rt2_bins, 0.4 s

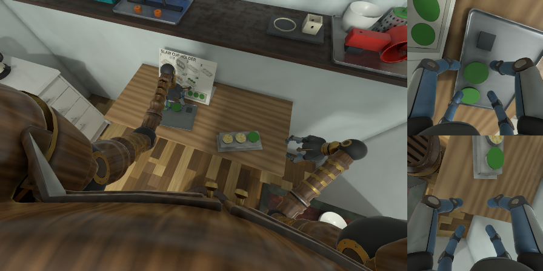R 516 -401 1002, 29 31 -91, 87 -48 11, 84, tips 0 -52 179, 52 0 179, 0 52 178, -52 0 179. L 715 375 913, -1 0 -100, -47 -88 0, 97, tips 0 59 179, 59 0 179, 0 -58 179, -59 0 178. Camera 96 16 1822, 41 10 -90, 24 -97 0

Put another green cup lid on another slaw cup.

0 128 128 128 128 128 128 144 128 128 128 128 128 128 128 128 128 128 128 128 128 128 122 128 128 128 128 128 128 128 128 128 128 128 128 128 128 128 128
